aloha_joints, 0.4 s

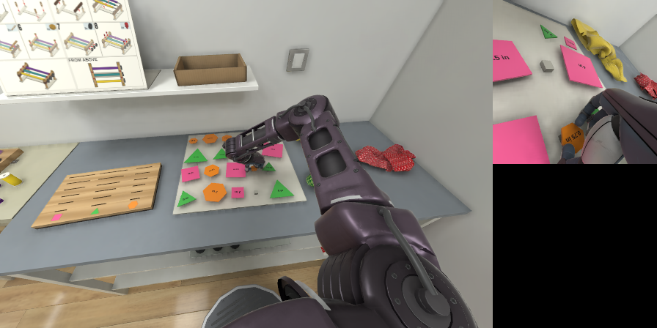R joints 96 35 -133 86 -110 77 -40, 528 -293 19, 0 0 -100, 15 -99 0, 16, tips 15 19 91, 14 59 92, 6 37 54, -8 35 49, -18 34 44. Torso joints 640. Base. Head -28 47. Camera 122 -40 561, 60 -32 -73, -47 -88 0
[1.677, 0.613, -2.330, 1.494, -1.917, 1.343, -0.697, 0.20, 0.015, 0.019, 0.091, 0.014, 0.059, 0.092, 0.006, 0.037, 0.054, -0.008, 0.035, 0.049, -0.018, 0.034, 0.044, 0.640, 0.000, 0.000, 0.000, -0.489, 0.819]

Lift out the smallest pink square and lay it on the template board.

[1.684, 0.616, -2.329, 1.499, -1.915, 1.347, -0.700, 0.26, 0.014, 0.017, 0.091, 0.014, 0.063, 0.092, 0.006, 0.037, 0.059, -0.008, 0.035, 0.052, -0.018, 0.034, 0.047, 0.640, 0.000, 0.000, 0.000, -0.491, 0.819]
